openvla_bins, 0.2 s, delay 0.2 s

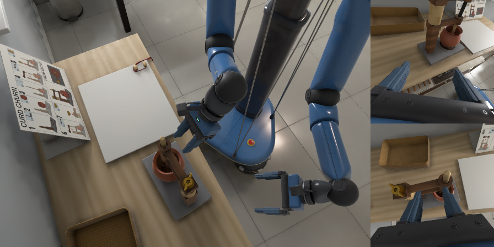R -5 51 765, -51 61 61, -47 -79 39, 44. L 231 216 826, -81 17 56, 12 -89 44, 94. Base. Camera 1054, -2 -44 -90

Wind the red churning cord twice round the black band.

110 107 154 132 137 125 110 128 128 128 128 128 128 255 128 128 128
